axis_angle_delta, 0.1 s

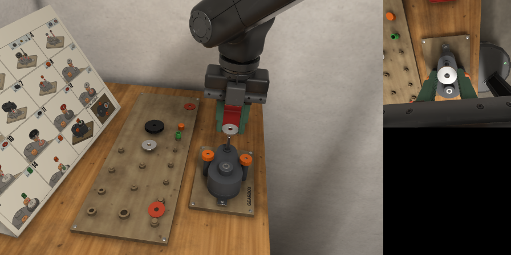R 505 2 106, 0 0 -100, -67 -74 0, 33. Camera 128 360 498, 65 -45 -61, -56 -83 2

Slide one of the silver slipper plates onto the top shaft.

position: 0.0 0.0 -0.3; gripper: 2.4
